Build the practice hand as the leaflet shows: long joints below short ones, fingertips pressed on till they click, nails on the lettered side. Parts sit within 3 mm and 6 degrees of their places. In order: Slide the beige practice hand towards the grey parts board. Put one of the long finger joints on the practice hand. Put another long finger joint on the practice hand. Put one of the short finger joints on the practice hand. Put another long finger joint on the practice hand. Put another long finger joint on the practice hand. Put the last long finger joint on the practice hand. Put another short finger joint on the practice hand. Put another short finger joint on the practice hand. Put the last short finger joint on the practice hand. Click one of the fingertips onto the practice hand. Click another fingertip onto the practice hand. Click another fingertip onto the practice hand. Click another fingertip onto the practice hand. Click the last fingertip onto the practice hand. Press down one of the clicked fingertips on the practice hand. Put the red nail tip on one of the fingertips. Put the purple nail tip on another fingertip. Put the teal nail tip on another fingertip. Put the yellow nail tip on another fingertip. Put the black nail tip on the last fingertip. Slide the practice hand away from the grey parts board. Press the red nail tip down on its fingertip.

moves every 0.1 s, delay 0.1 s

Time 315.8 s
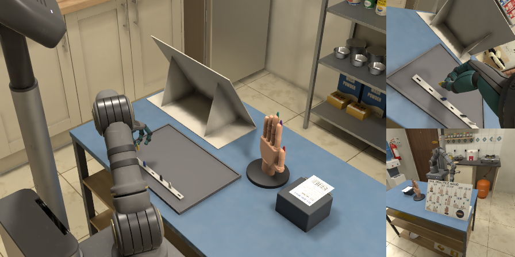C537 R453757576500600501577500564009t518535604i518547603m504568606e453670491

R557465509499505500500
R563465508500505500500
R567465506500505499500
R569466504500505499500
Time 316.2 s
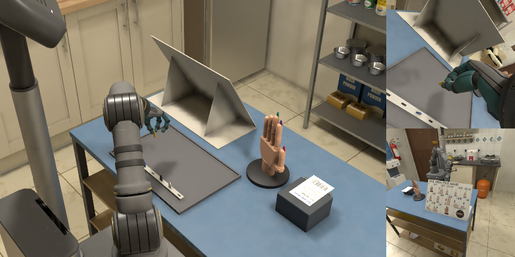C537 R469746579500600500580500560009t518535604i518547603m504568606e460667489

R569466502500505500500
R569467499500505500500
R570468497500505500500
R570468495500505500500
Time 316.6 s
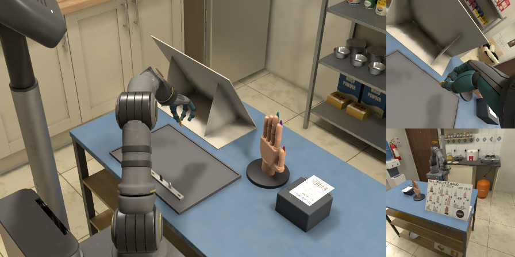C537 R490736580500600500583500556009t518535604i518547603m504568606e467665488

R570469493500506500500
R569469490501506500500
R569469488501506500500
R569470485500505499500
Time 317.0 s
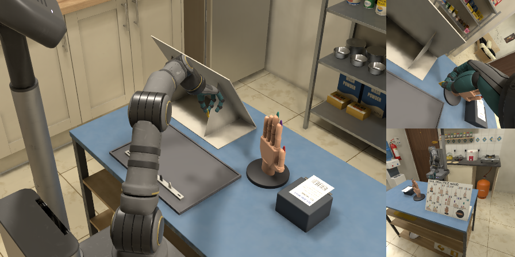C537 R512726578500600500586500551009t518535604i518547603m504568606e475665487

R569471483500505499500
R569472481500505500500
R568473479500505500500
R563477478500505500500
